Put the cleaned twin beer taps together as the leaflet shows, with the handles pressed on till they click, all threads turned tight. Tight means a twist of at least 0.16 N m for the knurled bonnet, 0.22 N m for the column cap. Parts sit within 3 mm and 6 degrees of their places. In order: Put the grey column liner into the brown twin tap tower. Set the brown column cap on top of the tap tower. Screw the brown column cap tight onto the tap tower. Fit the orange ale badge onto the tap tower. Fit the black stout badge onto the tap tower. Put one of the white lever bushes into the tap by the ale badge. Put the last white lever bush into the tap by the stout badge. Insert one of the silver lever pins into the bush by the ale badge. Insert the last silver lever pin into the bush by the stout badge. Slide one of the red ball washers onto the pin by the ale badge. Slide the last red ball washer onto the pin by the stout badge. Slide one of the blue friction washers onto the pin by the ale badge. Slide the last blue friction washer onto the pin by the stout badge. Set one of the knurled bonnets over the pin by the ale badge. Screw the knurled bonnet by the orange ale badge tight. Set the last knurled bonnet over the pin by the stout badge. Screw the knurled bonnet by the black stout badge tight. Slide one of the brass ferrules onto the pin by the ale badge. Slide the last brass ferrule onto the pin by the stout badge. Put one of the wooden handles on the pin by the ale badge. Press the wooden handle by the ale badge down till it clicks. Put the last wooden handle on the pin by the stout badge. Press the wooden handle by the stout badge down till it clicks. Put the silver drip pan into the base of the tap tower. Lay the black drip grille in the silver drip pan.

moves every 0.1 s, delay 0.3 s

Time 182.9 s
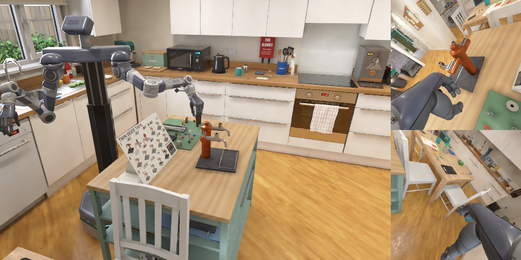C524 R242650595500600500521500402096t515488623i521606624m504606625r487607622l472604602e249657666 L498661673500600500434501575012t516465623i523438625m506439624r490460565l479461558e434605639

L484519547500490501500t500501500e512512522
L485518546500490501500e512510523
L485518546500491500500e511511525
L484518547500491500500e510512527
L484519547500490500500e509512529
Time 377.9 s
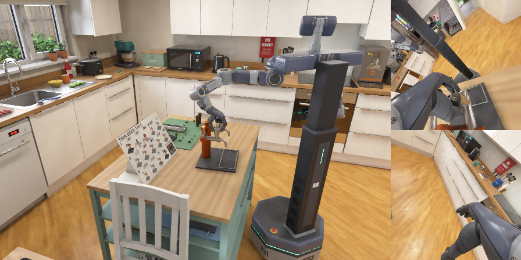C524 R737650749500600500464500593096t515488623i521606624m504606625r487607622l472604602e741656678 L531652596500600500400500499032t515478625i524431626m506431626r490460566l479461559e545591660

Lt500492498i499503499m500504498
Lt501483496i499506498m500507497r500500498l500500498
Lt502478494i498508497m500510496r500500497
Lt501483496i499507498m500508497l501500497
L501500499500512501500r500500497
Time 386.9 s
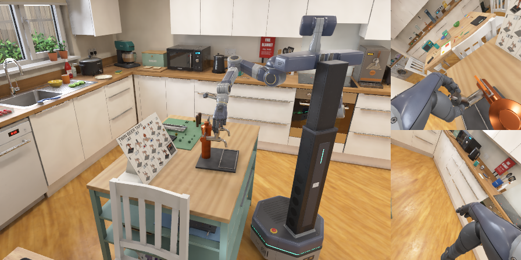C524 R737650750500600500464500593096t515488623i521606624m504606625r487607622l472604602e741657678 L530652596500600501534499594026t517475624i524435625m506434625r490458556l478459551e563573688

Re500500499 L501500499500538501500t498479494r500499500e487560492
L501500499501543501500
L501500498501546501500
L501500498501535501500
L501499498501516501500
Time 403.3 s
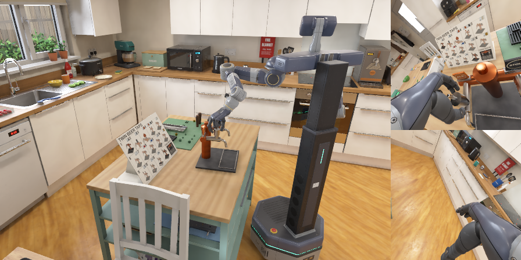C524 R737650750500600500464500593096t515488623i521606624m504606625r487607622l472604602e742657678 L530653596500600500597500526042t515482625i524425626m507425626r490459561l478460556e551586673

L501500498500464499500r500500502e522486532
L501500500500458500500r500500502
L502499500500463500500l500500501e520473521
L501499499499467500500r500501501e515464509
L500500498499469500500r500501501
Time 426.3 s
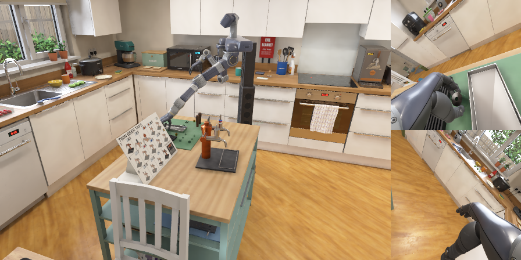C524 R499650939500600500400500495096t515488623i521606624m504606625r487607622l472604602e568657921 L442704712500600500600500509027t515477624i524434625m506435625r490460563l479461557e508627771

L505476500r500500497l500500498
L516468497500497500500e492493520
L529465495500493500500t501484496m500507497r500499497l500499498e493495526
L540470494500490500500t501482495i498509497m499508497e497500525
L546477492500488500500t502480495i498511497m499509497e500503521
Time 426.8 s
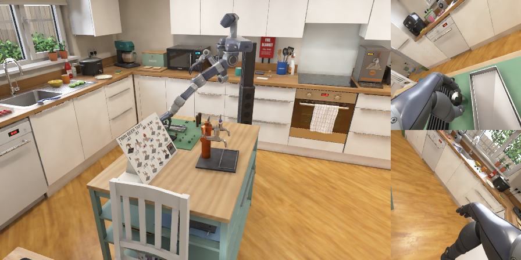C524 R499650939500600500400500495096t515488623i521606624m504606625r487607622l472604602e568657921 L443697712500600500600500510027t515476624i524434625m506435625r490460559l479460553e505625777

L549481492500488500500r499499499l500499499e501503516
L549482492500488499500e501502512
L549482491501488499500t502480494r499499499e501501507
L549482491501488500500e500501503
L549482491500488500500e500500501
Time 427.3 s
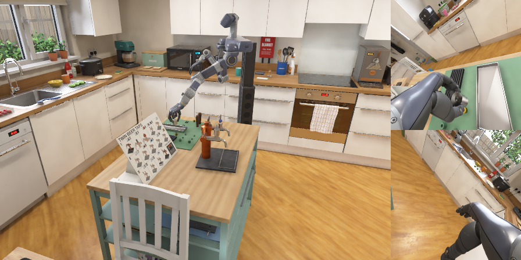C524 R499650939500600500400500495096t515488623i521606624m504606625r487607622l472604602e568657921 L466683708499600499595501530026t515476624i524434625m506435625r490459557l478459551e505626788

L548482492500488499500e499499498
L548482491501488499500e499498494
L549482491501488500500e499498490
L549482491500488500500e499497487
L548482492500488499500e499497484
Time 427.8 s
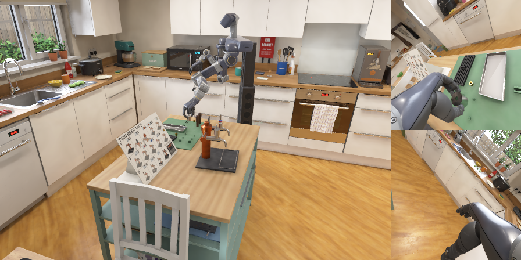C524 R499650939500600500400500495096t515488623i521606624m504606625r487607622l472604602e568657921 L492673704500600499586501551026t515476624i524434626m506435625r490458556l478458551e505626788

L546482492500489499500e499497481
L544484492500489500500e501497479
L532495494501492500500e502500485
L519505497501496500500e503503493
L509506499500498500500
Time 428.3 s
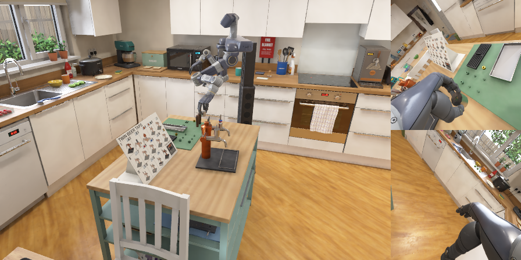C524 R499650939500600500400500495096t515488623i521606624m504606625r487607622l472604602e568657921 L519663699500600499572501569026t515476624i524434626m506435625r490458556l478458551e505625779

hold
hold
hold
hold
hold
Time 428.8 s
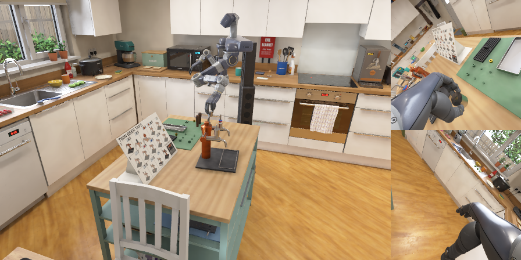C524 R499650939500600500400500495096t515488623i521606624m504606625r487607622l472604602e568656921 L526664698500600500568500574026t515476624i524434626m506435625r490458556l478458551e506625777

B498500499
B493501495
B486502489
B478502484
Lt501480494i498512496r500499500 B470503479
B463504474
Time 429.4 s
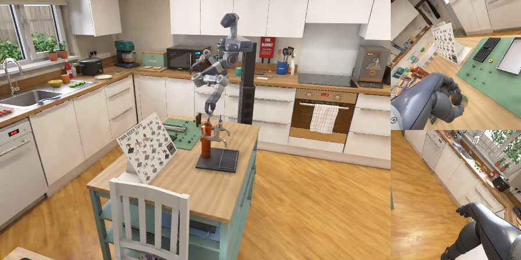C524 R501650940501600500400501496096t515488623i521606624m504606625r487607622l472604602e573656921 L526664699500600500569500573026t515476624i524434626m506435625r490458556l478458551e508625778

R503499500 B458505469
B453506465
B447508462
B442508458
B439508455
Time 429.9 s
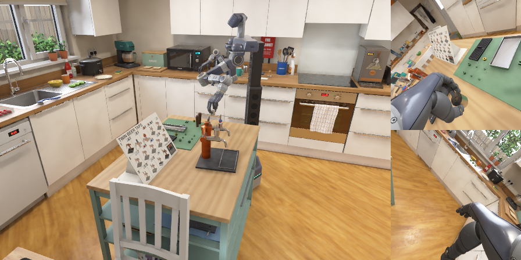C524 R531650946500600500400500506096t515488623i521606624m504606625r487607622l472604602e602657920 L532664704500600500575501566026t515476624i523434625m506435625r490457556l478458551e522625785

B436509453
B433510451
B431510450
B431510449
B431510449
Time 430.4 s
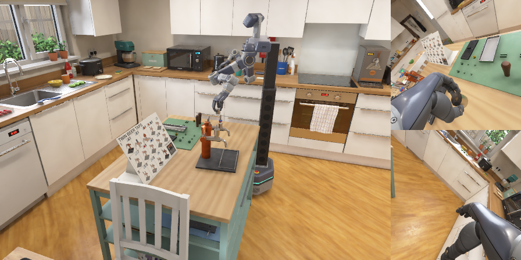C524 R584650950500600500403500523096t515488623i521606624m504606625r487607622l472604602e650657911 L543664710500600500585500552026t515476624i523434625m506435625r490457556l478458551e548625792

B432510450
B434509452
B436509454
B439509456
B443508458
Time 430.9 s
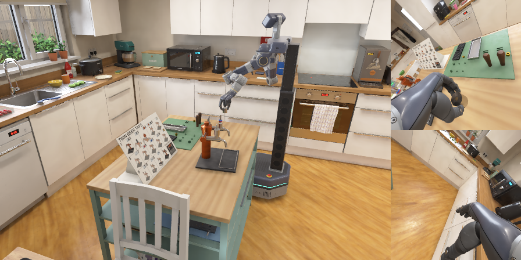C524 R643650942500600500409500541096t515488623i521606624m504606625r487607622l472604602e701656892 L556664716500600500594501534026t515476624i523434625m506435625r490457556l478458551e577625795

B448507461
B454506466
B460505470
B466504475
B472503480
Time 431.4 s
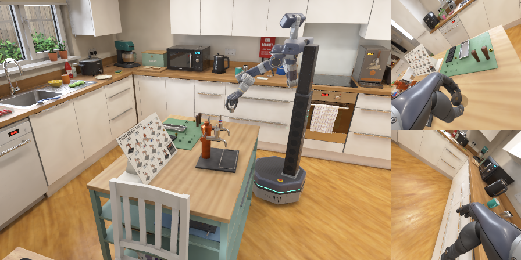C524 R691650927500600500417500556096t515488623i521606624m504606625r487607622l472604602e738656870 L568664718499600500598501519026t515476624i523434625m506435625r490457556l478458551e601625793

B479502485
B487501490
B494501495
B497503497
B494507493
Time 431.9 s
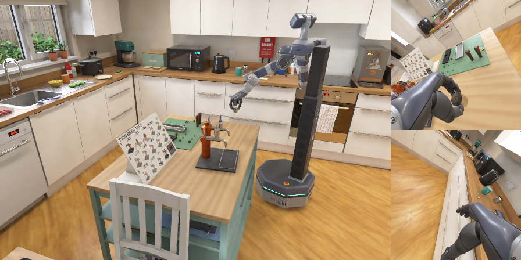C524 R713649917500600500422500562096t515488623i521606624m504606625r487607622l472604602e753656857 L574664718499600500599501511026t515476624i523434625m506435625r490457556l478458551e611625791

B488513487
B481519480
B476525474
B471530469
B468535465
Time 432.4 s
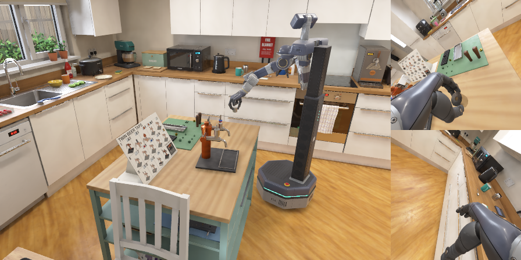C524 R718650913500600499424501565096t515488623i521606624m504606625r487607622l472604602e757657848 L572664719500600499600500507026t515476624i523434625m506435625r490457556l478458551e612625788

B465539460
B462543456
B459546453
B456548451
B455550449
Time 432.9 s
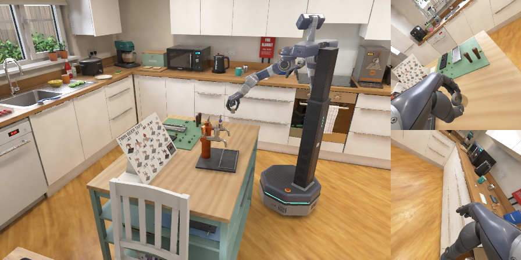C524 R736650884500600500433500575096t515488623i521606624m504606625r487607622l472604602e766656814 L566664712499600500600500494026t515476624i523434625m506435625r490457556l478458551e614625775

B454551448
B454552447
B455551448
B457550449
B458548451
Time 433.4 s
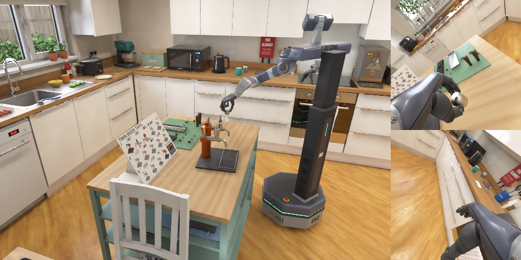C524 R755650841500600500449500586096t515488623i521606624m504606625r487607622l472604602e771656766 L554664705499600500597501474026t515476624i523434625m506435625r490457556l478458551e614625758

B459545454
B462541458
B466537462
B470533466
B474528471
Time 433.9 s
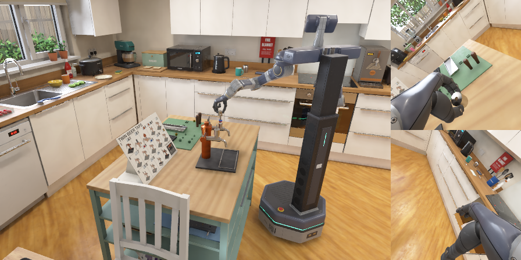C524 R764650797500600500466500594096t515488623i521606624m504606625r487607622l472604602e766656721 L541664701500600500590500456026t515476624i523434625m506435625r490457556l478458551e611625742

B479523476
B484517482
B490511488
B495505495
hold
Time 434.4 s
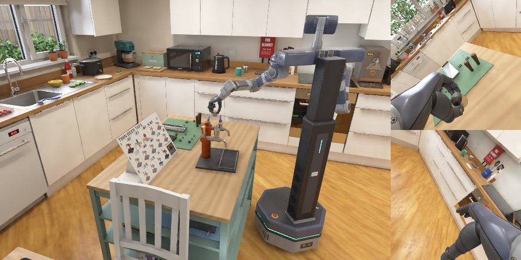C524 R766649769500600500477500597096t515488623i521606624m504606625r487607622l472604602e760656697 L533664700500600500584500446026t515476624i523434625m506435625r490457556l478458551e608625734

hold
hold
hold
hold
L500487498
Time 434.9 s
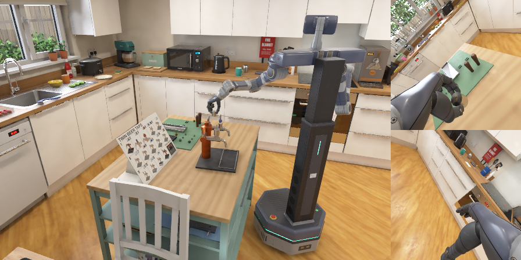C524 R766650766500600500479500598096t515488623i521606624m504606625r487607622l472604602e759656695 L533664700500600500584500445026t515476624i523434625m506435625r490457556l478458551e608625733

L500474498500498500500
L501470493500492500500
L502473488500486500500e498485508
L502481485500483500500
L502488484500482500500
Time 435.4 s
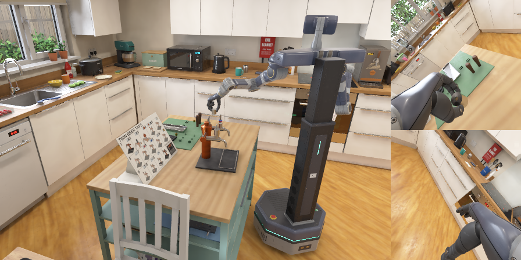C524 R766650766500600500479500598096t515488623i521606624m504606625r487607622l472604602e759656694 L533657699500600500585500448026t515476624i523434625m506435625r490457556l478458551e606622734

L501492484500481500500
L501493484500481500500
L502493484500482500500
L502493484500482500500e504493504
L501493484500482500500e503492505
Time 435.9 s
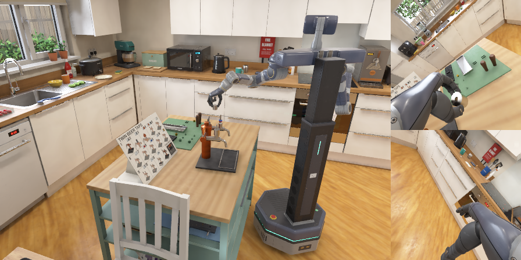C524 R766650766500600500479500598096t515488623i521606624m504606625r487607622l472604602e759657694 L533649691499600500598501479026t515476624i523434625m506435625r490457556l478458551e607618737

L501493484500482500500e503493504
L502493484500482500500
L502492484500482500500
L501493484500481500500
L501493484500481500500
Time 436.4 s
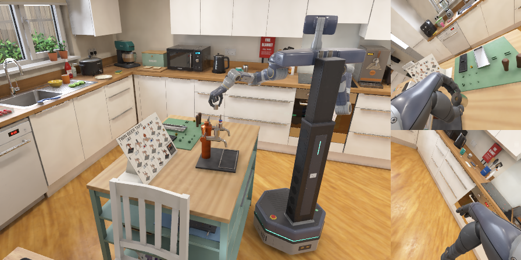C524 R766650766500600500479500598096t515488623i521606624m504606625r487607622l472604602e759656694 L534645683499600500599501514026t515476624i523434625m506435625r490457556l478458551e609615739

L501493484500482500500
L502493484500482500500
L502493484500482499500t502480495i498513496m501508497
L501492484500482499500e494492502
L501493484500482500500
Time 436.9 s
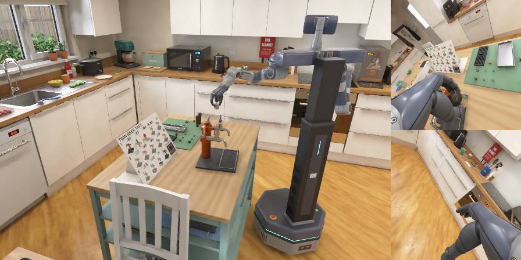C524 R766650766500600500479500598096t515488623i521606624m504606625r487607622l472604602e759656694 L535641675499600501588501548026t515476624i523434625m506435625r490457556l478458551e608612739

L502493484500481500500
L502493484500481500500
L501493484500482500500
L501493484500482500500
L501492484500482500500
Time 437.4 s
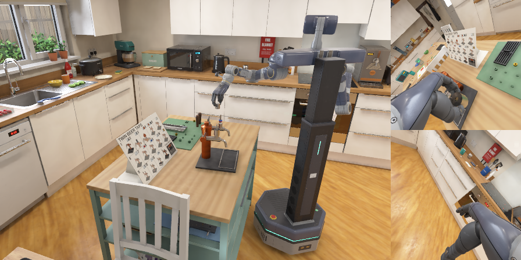C524 R766650766500600500479500598096t515488623i521606624m504606625r487607622l472604602e759656694 L536638666499600500565500576026t515476624i523435625m507435625r490457556l478458551e603610739

L502493484500482500500
L502493484500482500500
L502493484500482500500e485495494
L501492484500482500500e483493493
L501493484500481499500e482495491
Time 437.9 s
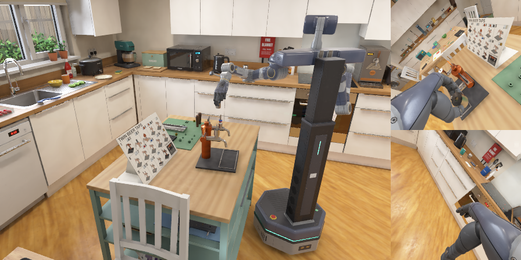C524 R766650766500600500479500598096t515488623i521606624m504606625r487607622l472604602e759656694 L537634658499600500535500594026t515476624i523435625m507435625r490457556l478458551e595609736

L502493484500481499500e482496490
L502493484500482500500e482495489
L502493484500482500500e482494489
L502492484500482500500
L502492484500482500500
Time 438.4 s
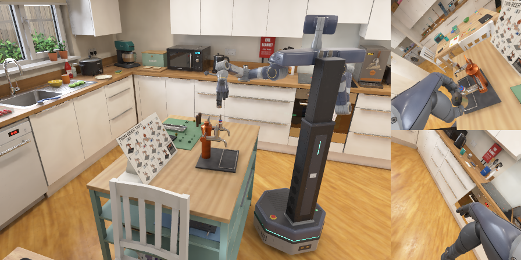C524 R766650766500600500479500598096t515488623i521606624m504606625r487607622l472604602e759656694 L537630649500600500500500600026t515476624i523435625m507435625r490457556l478458551e586605730

L502493484500482500500
L501493484500482500500
L501493484500482500500
L502493484501482500500t503479494
L503494484501482501500e484489483
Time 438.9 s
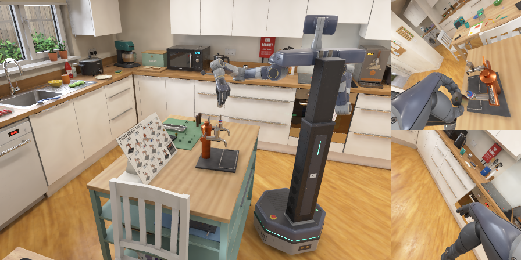C524 R766650766500600500479500598096t515488623i521606624m504606625r487607622l472604602e760657694 L538626641500600499465501594026t515476624i523435625m507435625r490457556l478458551e575602722

L502496486500484501500
L502505490500489500500
L501512494500494500500
L501510498
hold
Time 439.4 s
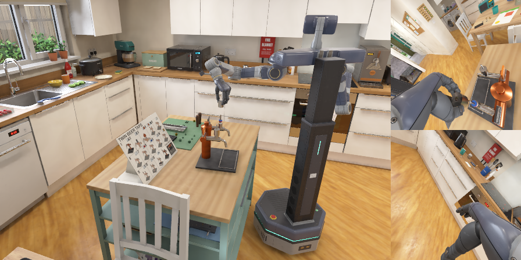C524 R766650766500600500479500598096t515488623i521606624m504606625r487607622l472604602e759656694 L539625633500600500436500577026t515476624i523435625m507435625r490457556l478458551e567599713

L501499499500500500500
hold
L501500498
L501505499499500500500
L501510499
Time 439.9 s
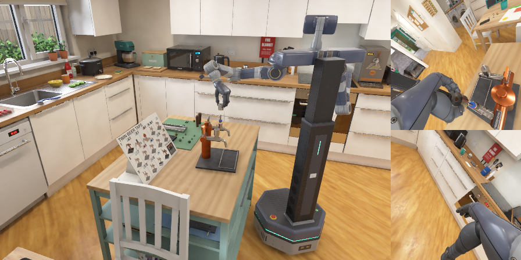C524 R766650766500600500479500598096t515488623i521606624m504606625r487607622l472604602e759656694 L539628633500600499434500575026t515476624i523435625m507435625r490457556l478458551e567601712

L501513499499500501500
L501514499
L501513499
L501513499
L501513499e502504501
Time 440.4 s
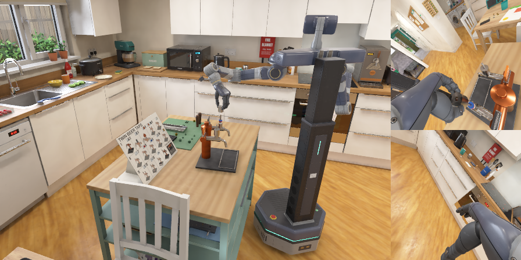C524 R766650766500600500479500598096t515488623i521606624m504606625r487607622l472604602e759656694 L539633632499600498434501575026t515476624i523435625m507435625r490457556l478458551e569605713

L501513499e502503502
L501512500
L501512500
L501510499
L501507499
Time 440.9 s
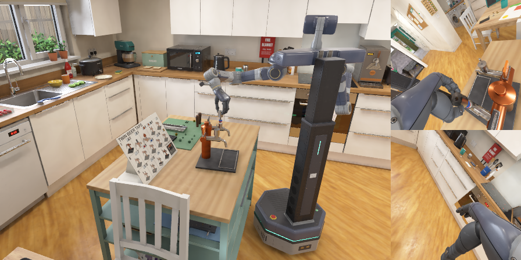C524 R766650766500600500479500598096t515488623i521606624m504606625r487607622l472604602e760657694 L539641632499600498434501575026t515476624i523435625m507435625r490457556l478458551e570608713

L501503499
hold
hold
hold
hold
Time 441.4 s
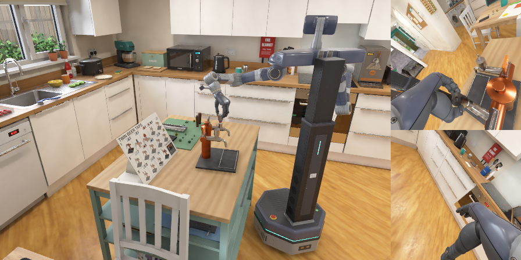C524 R766650766500600500479500598096t515488623i521606624m504606625r487607622l472604602e760657694 L539645632499600498434501575026t515476624i523435625m507435625r490457556l478458551e571610713

hold
L502499499
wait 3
L501506499
L501512499
L501512499
L502510499
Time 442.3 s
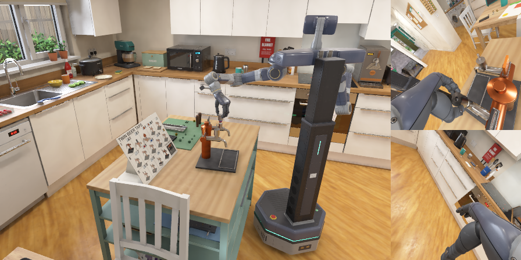C524 R766650766500600500479500598096t515488623i521606624m504606625r487607622l472604602e760657694 L539646632499600498434501575026t515476624i523435625m507435625r490457556l478458551e571611713

L501508499
L501506499
L501503499
hold
hold
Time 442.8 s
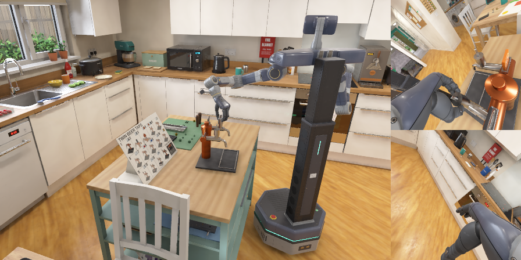C524 R766650766500600500479500598096t515488623i521606624m504606625r487607622l472604602e760657694 L539651632499600498434501575026t515476624i523435625m507435625r490457556l478458551e572614713

L501501498500521500500e513505513
L501501498500542500500
L501501499500549500500
L500501499500550500500e523509517
L500501498500548500500
L500501498500546500500e510512501
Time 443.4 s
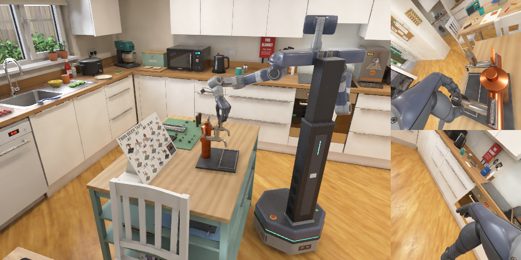C524 R766650766500600500479500598096t515488623i521606624m504606625r487607622l472604602e759657694 L539651632498600499469500595026t516476624i523435625m507436625r490457556l478458551e580618720

L500501499499546500500
L500501499499546500500
L500501499500547500500
L500501499500549500500
L500501499500550501500
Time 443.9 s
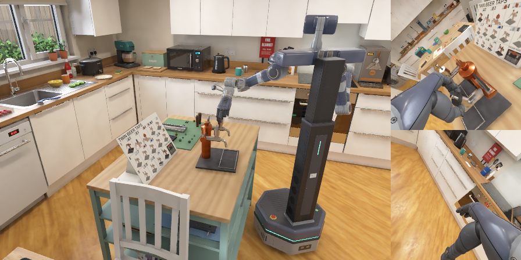C524 R766650766500600500479500598096t515488623i521606624m504606625r487607622l472604602e759656694 L539651632498600500554501584026t517476624i523434625m507436625r490457556l478458551e583623719

L500501500501550501500e474507453
L501500499500538501500
L501500499500518501500
Lt499479494i499512496m499507498
hold
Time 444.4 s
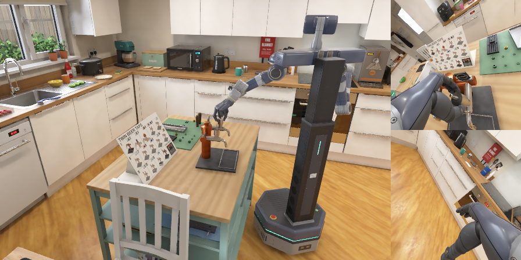C524 R766650766500600500479500598096t515488623i521606624m504606625r487607622l472604602e760657694 L538652632499600501600501505026t517476624i523434625m507436625r490457556l478458551e572628699

Lt499480495
Lt500491498i499506499m500503499
Lt501501500i499500500m501500500
Lt501502500i499498500m501499500
Lt501503500i500497500m500497500
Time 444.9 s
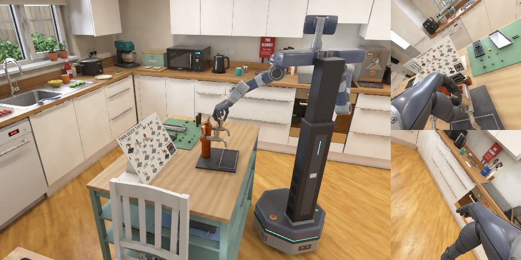C524 R766650766500600500479500598096t515488623i521606624m504606625r487607622l472604602e760657695 L539652632499600502600501501027t516476624i524434625m506435625r490457556l478458551e572628698

Lt500504500i500497500m500496500
Lt499506500i500494500m500491500r500501502l500501502
Lt499502500i500495500r501503503l500501503
Lm500495500r500502506l501503504
Lt499499500r500501504l501501505
Lr500500503
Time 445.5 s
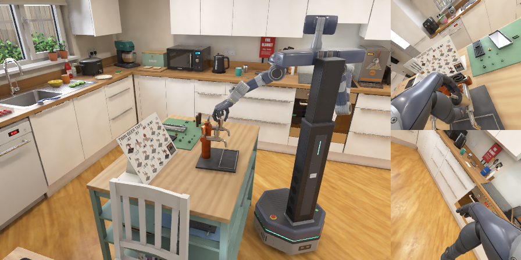C524 R766650766500600500479500598096t515488623i521606624m504606625r487607622l472604602e760657695 L539652632499600502600501501039t516482624i523428626m507428626r490458557l478459552e572628698

L501500500500500499500r500500502l500500503
L501499500499500499500r500500502
L501499500498486499500r500500502l500500502
L501500499499465499500r500500502e518497536
L501500500500453500500r500500502
